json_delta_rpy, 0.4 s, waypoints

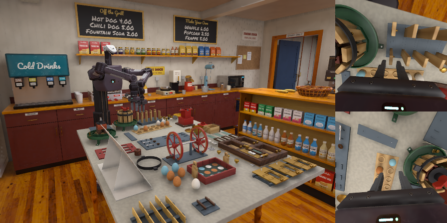R 538 -180 220, 0 0 -100, -100 8 0, 43. L 456 33 153, 0 0 -100, 38 92 0, 29. Base. Camera 1755 -1641 621, -49 84 -22, 86 51 -1

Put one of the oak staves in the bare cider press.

{"right": {"position": {"x": -0.1, "y": -0.2, "z": 0.0}}, "left": {"position": {"x": -1.5, "y": 1.0, "z": -34.1}, "rotation": {"roll": 0.0, "pitch": 0.1, "yaw": 1.5}}, "base": {"forward": 0.2, "left": -0.1, "turn_left": 0.0}}
